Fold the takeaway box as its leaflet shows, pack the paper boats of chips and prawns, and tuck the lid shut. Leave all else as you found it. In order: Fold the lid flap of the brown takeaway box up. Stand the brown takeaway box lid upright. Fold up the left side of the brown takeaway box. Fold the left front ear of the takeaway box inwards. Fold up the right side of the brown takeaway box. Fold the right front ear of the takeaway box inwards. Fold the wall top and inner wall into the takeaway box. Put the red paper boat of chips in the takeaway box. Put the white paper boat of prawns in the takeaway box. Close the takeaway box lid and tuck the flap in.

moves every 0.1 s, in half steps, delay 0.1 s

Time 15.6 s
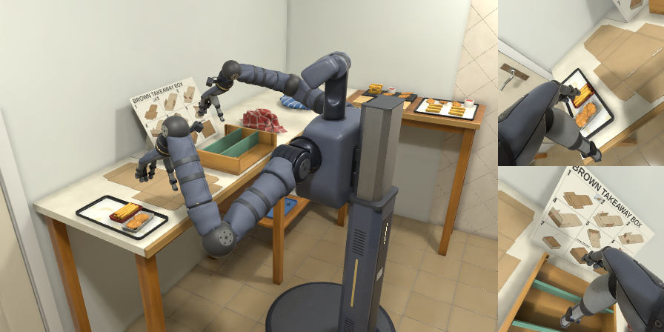C526 R456635646500600500421500561096t515488623i521606624m504606625r487607622l472604602e538612675 L429645523500600500579500439096t515512623i521394624m504394625r487393622l472396602e475660470

hold
R500496500 L500496500
R500490500e500490500 L500490500e500490500
R500480500e500480500 L500482500e500482500
R501472501e501472501 L501472501e500474500
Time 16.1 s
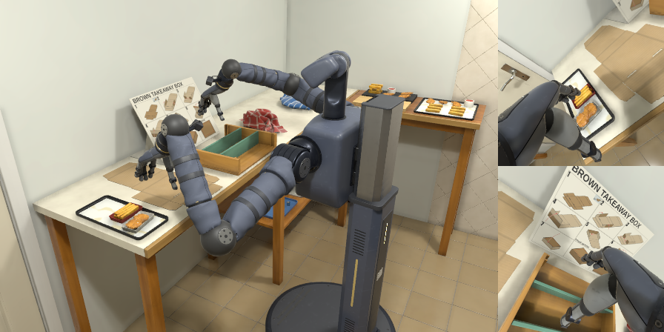C526 R456633645500600500421500561096t515488623i521606624m504606625r487607622l472604602e538611675 L429643523500600500579500439096t515512623i521394624m504394625r487393622l472396602e475659470

R501464501e500466500 L501464501e500464500
R500456500e500458500 L500456500e500456500
R500450500e500454497 L501450499e499450499
R501454499e501456499 L501454499e499456499
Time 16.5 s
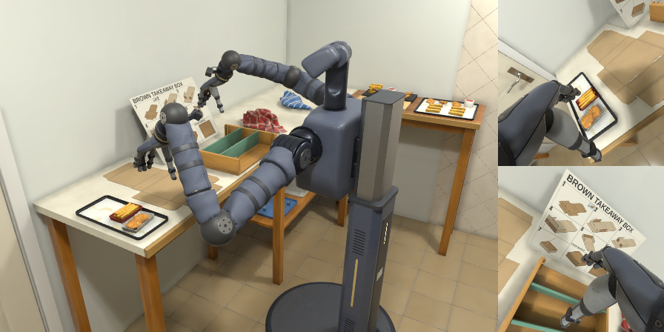C526 R456624646500600500421500561096t515488623i521606624m504606625r487607622l472604602e538603675 L429634523500600500579500439096t515512623i521394624m504394625r487393622l472396602e475651470

R501460499e500462500 L500460500e500462500
R500460500e500460500 L500458500e500458500
R500458500e500458500 L500458500e500458500
R500460500e500460500 L500460500e500462500
